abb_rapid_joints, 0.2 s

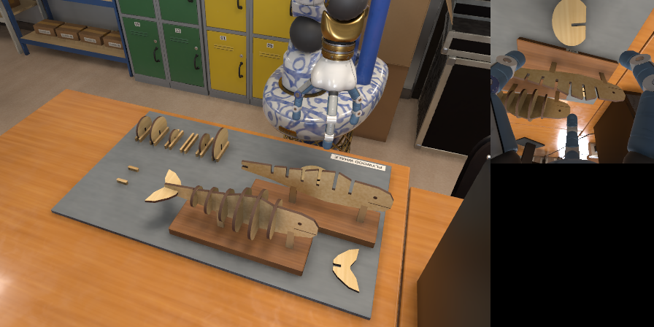R joints 2 8 37 109 -7 58 -48, 414 214 212, 11 5 -99, 7 100 6, 126, tips 0 -71 146, 61 35 146, -62 35 146. Torso joints 407. Base. Camera 1045 424 686, -62 -41 -67, -55 84 -1
MoveAbsJ [2.0,8.2,36.8,108.6,-7.4,58.1,-47.9], vmax, fine, tool0;
g_MoveTo 125.6;
Set_thumb [0.0,-70.6,146.2];
Set_index [61.3,35.5,146.5];
Set_middle [-61.5,35.4,146.4];
Set_torso [406.8];
Set_base [0.0,0.0,0.0];

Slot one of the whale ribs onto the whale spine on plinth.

MoveAbsJ [3.2,10.7,38.2,112.0,-8.0,55.8,-62.7], vmax, fine, tool0;
g_MoveTo 125.1;
Set_index [60.9,34.9,146.4];
Set_middle [-61.6,35.5,146.4];
Set_base [0.0,-0.1,0.0];
